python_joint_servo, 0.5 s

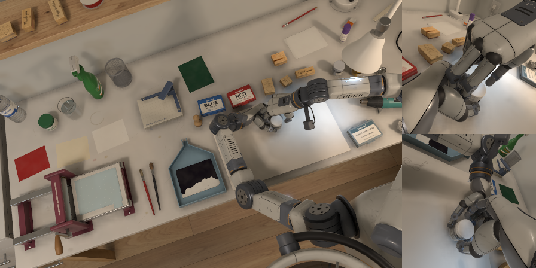R joints 81 11 -89 84 75 -52 11, 450 127 61, 0 0 -100, 43 90 0, 51, tips 15 15 124, 24 79 126, 6 84 125, -10 40 66, -22 40 58. L joints 37 28 -16 59 96 -90 -19, 453 128 26, -52 -65 -55, -78 63 0, 35, tips 15 -21 124, 24 -70 125, 7 -72 126, -10 -43 56, -22 -42 50. Torso joints 468. Camera 19 380 1171, 39 1 -92, -30 -94 -14
right.servo_j([1.414, 0.194, -1.555, 1.472, 1.303, -0.905, 0.193])
right.gripper.move(0.051)
right.move_thumb(0.015, 0.015, 0.124)
right.move_index(0.024, 0.079, 0.126)
right.move_middle(0.006, 0.084, 0.125)
right.move_ring(-0.010, 0.040, 0.066)
right.move_little(-0.022, 0.040, 0.058)
left.servo_j([0.640, 0.488, -0.274, 1.035, 1.667, -1.571, -0.330])
left.gripper.move(0.035)
left.move_thumb(0.015, -0.021, 0.124)
left.move_index(0.024, -0.070, 0.125)
left.move_middle(0.007, -0.072, 0.126)
left.move_ring(-0.010, -0.043, 0.056)
left.move_little(-0.022, -0.042, 0.050)
torso.move(0.468)

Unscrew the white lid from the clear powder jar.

right.servo_j([1.362, 0.110, -1.543, 1.594, 0.812, -1.231, 1.064])
right.gripper.move(0.045)
right.move_thumb(0.015, 0.017, 0.124)
right.move_index(0.024, 0.077, 0.126)
right.move_middle(0.006, 0.080, 0.125)
right.move_little(-0.021, 0.039, 0.060)
left.servo_j([0.635, 0.488, -0.275, 1.039, 1.663, -1.564, -0.331])
left.gripper.move(0.020)
left.move_thumb(0.015, -0.036, 0.121)
left.move_index(0.023, -0.063, 0.124)
left.move_middle(0.007, -0.063, 0.124)
left.move_ring(-0.010, -0.044, 0.055)
